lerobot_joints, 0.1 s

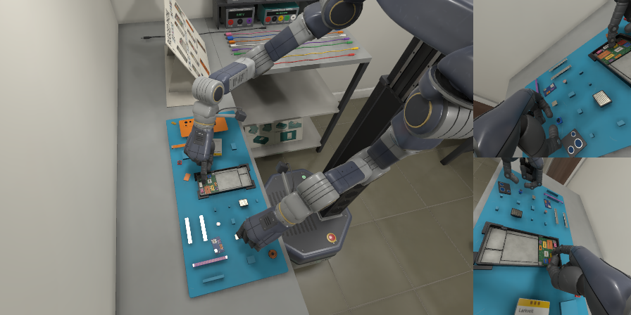R joints 21 44 -62 79 49 -73 -19, 502 -13 829, -6 -11 -99, 49 86 -12, 0, tips 33 78 94, 30 112 120, 5 40 64, -10 37 59, -22 38 55. L joints 78 -11 -61 118 -1 -76 -14, 414 247 829, 0 0 -100, -99 -11 -1, 6, tips 17 -32 106, 18 -62 108, 7 -44 74, -10 -40 66, -22 -39 59. Torso joints 577. Base. Camera 553 448 1518, -18 -55 -82, -97 24 5
{"right_j1.pos": 20.7, "right_j2.pos": 44.4, "right_j3.pos": -62.3, "right_j4.pos": 79.3, "right_j5.pos": 49.0, "right_j6.pos": -72.6, "right_j7.pos": -19.4, "right_grip.pos": 0, "right_thumb_x.pos": 32.9, "right_thumb_y.pos": 77.8, "right_thumb_z.pos": 94.4, "right_index_x.pos": 30.2, "right_index_y.pos": 112.2, "right_index_z.pos": 120.0, "right_middle_x.pos": 5.3, "right_middle_y.pos": 40.4, "right_middle_z.pos": 63.9, "right_ring_x.pos": -9.6, "right_ring_y.pos": 37.4, "right_ring_z.pos": 58.9, "right_little_x.pos": -21.9, "right_little_y.pos": 37.6, "right_little_z.pos": 54.6, "left_j1.pos": 78.3, "left_j2.pos": -11.1, "left_j3.pos": -61.3, "left_j4.pos": 117.6, "left_j5.pos": -1.1, "left_j6.pos": -75.8, "left_j7.pos": -14.5, "left_grip.pos": 6, "left_thumb_x.pos": 17.4, "left_thumb_y.pos": -32.2, "left_thumb_z.pos": 106.3, "left_index_x.pos": 18.1, "left_index_y.pos": -61.9, "left_index_z.pos": 107.9, "left_middle_x.pos": 6.6, "left_middle_y.pos": -43.9, "left_middle_z.pos": 74.2, "left_ring_x.pos": -9.5, "left_ring_y.pos": -40.1, "left_ring_z.pos": 65.7, "left_little_x.pos": -21.7, "left_little_y.pos": -39.1, "left_little_z.pos": 59.3, "t1.pos": 576.7, "forward.pos": 0.0, "left.pos": 0.0, "turn_left.pos": 0.0}

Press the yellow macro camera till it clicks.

{"right_j1.pos": 19.0, "right_j2.pos": 45.3, "right_j3.pos": -63.1, "right_j4.pos": 77.0, "right_j5.pos": 48.0, "right_j6.pos": -74.2, "right_j7.pos": -18.3, "right_grip.pos": 0, "right_thumb_x.pos": 33.0, "right_thumb_y.pos": 77.7, "right_thumb_z.pos": 94.8, "right_index_x.pos": 28.1, "right_index_y.pos": 108.7, "right_index_z.pos": 121.3, "right_middle_x.pos": 5.0, "right_middle_y.pos": 39.5, "right_middle_z.pos": 63.8, "right_ring_x.pos": -9.6, "right_ring_y.pos": 37.5, "right_ring_z.pos": 58.7, "right_little_x.pos": -22.2, "right_little_y.pos": 37.4, "right_little_z.pos": 55.3, "left_j1.pos": 78.3, "left_j2.pos": -10.6, "left_j3.pos": -61.9, "left_j4.pos": 117.2, "left_j5.pos": -1.2, "left_j6.pos": -75.8, "left_j7.pos": -13.7, "left_grip.pos": 6, "left_thumb_x.pos": 17.6, "left_thumb_y.pos": -32.8, "left_thumb_z.pos": 106.8, "left_index_x.pos": 18.1, "left_index_y.pos": -61.5, "left_index_z.pos": 107.8, "left_middle_x.pos": 6.6, "left_middle_y.pos": -44.0, "left_middle_z.pos": 73.8, "left_ring_x.pos": -9.6, "left_ring_y.pos": -40.4, "left_ring_z.pos": 65.3, "left_little_x.pos": -21.6, "left_little_y.pos": -39.0, "left_little_z.pos": 59.3, "t1.pos": 575.2, "forward.pos": 0.1, "left.pos": 0.1, "turn_left.pos": 0.0}
